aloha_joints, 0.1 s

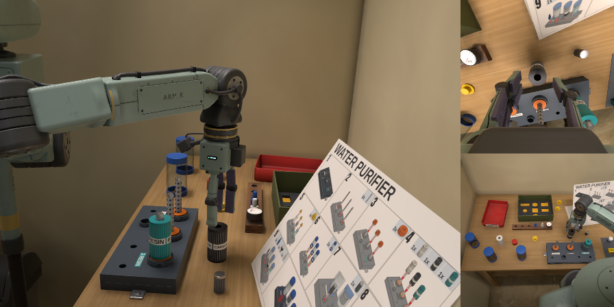R joints 90 108 -77 120 112 -92 62, 582 -173 107, 0 0 -100, -49 -87 0, 58. Torso joints 608. Base. Camera 437 -935 459, 20 94 -29, 98 -20 4
[1.566, 1.893, -1.340, 2.091, 1.962, -1.603, 1.087, 0.49, 0.608, 0.000, 0.000, 0.000]

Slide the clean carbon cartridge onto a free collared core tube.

[1.566, 1.886, -1.350, 2.095, 1.952, -1.597, 1.087, 0.49, 0.608, 0.000, 0.000, 0.000]
